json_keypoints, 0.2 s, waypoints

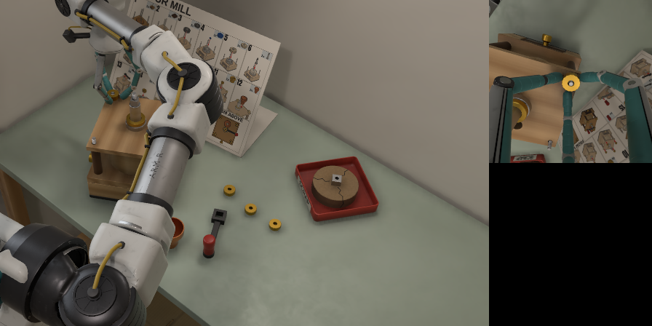R 603 213 180, 0 0 -100, 99 15 0, 28, tips 0 -21 199, 18 12 200, -19 5 198. Camera -316 -581 1272, 61 29 -74, 50 -86 7
{"arm": {"points": [603.2, 213.0, 300.0, 579.6, 209.7, 180.0, 627.1, 216.9, 180.1], "thumb": [0.0, -20.5, 199.1], "index": [17.8, 12.3, 199.7], "middle": [-18.5, 5.1, 198.0]}}

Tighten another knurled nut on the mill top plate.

{"arm": {"points": [602.0, 213.0, 299.7, 584.5, 198.9, 179.6, 619.1, 227.8, 179.7], "thumb": [0.0, -19.4, 199.0], "index": [16.3, 7.1, 198.7], "middle": [-17.7, 7.1, 198.5]}}
